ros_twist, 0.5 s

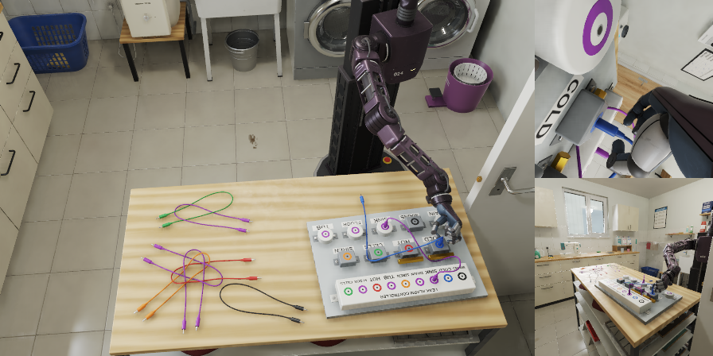R 761 -201 80, 60 -72 -35, 77 64 -3, 12, tips 14 22 91, 14 57 91, 6 36 61, -8 33 54, -18 33 48. Base. Camera 1318 -945 1427, -58 18 -79, 34 94 -3

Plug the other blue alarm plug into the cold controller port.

twist: {linear: {x: -0.053, y: 0.063, z: 0.062}, angular: {x: 0.00, y: 0.00, z: 0.00}}
gripper: {position: 0.012}
thumb: {thumb_x: 0.000, thumb_y: 0.002, thumb_z: -0.002}
index: {index_x: 0.000, index_y: 0.000, index_z: 0.000}
middle: {middle_x: -0.002, middle_y: 0.001, middle_z: 0.002}
ring: {ring_x: -0.001, ring_y: 0.000, ring_z: 0.002}
little: {little_x: 0.000, little_y: 0.000, little_z: 0.002}
cmd_vel: {linear: {x: 0.000, y: 0.000}, angular: {z: 0.000}}
